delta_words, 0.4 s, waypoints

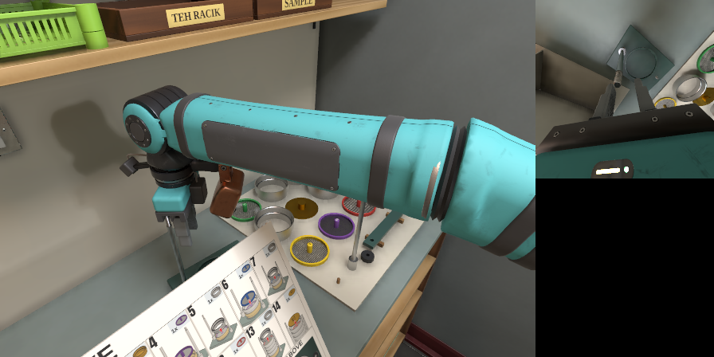R -161 399 423, 0 100 0, 3 0 100, 34. Base. Camera 1407, -2 56 83, 100 3 0

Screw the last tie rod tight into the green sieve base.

R right 24 away 1 ccw 23 B500500500
